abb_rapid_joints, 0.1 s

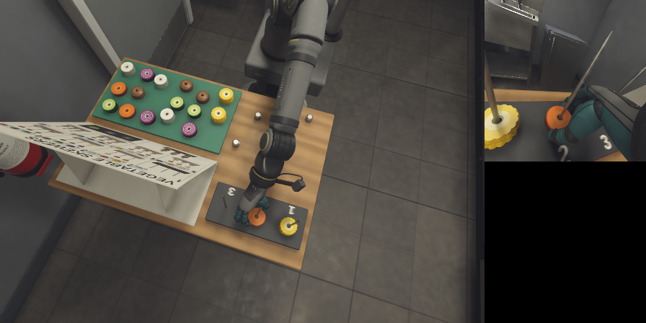R joints -22 43 -17 77 -10 21 67, 674 96 32, 24 31 -92, 80 -60 0, 42, tips 13 11 105, 18 65 105, 3 65 105. Torso joints 448. Base. Camera 771 81 690, -33 -10 -94, -32 95 1
MoveAbsJ [-22.5,42.9,-17.4,77.4,-10.5,21.3,67.0], vmax, fine, tool0;
g_MoveTo 42.0;
Set_thumb [12.7,10.6,104.6];
Set_index [18.0,65.4,105.4];
Set_middle [3.1,65.0,105.0];
Set_torso [447.7];
Set_base [0.0,0.0,0.0];

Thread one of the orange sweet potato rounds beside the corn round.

MoveAbsJ [-22.4,43.1,-17.4,77.3,-10.5,21.3,66.9], vmax, fine, tool0;
g_MoveTo 47.4;
Set_thumb [12.8,7.3,104.6];
Set_index [18.1,68.3,105.4];
Set_middle [3.2,68.2,104.8];
Set_base [0.0,0.1,0.0];
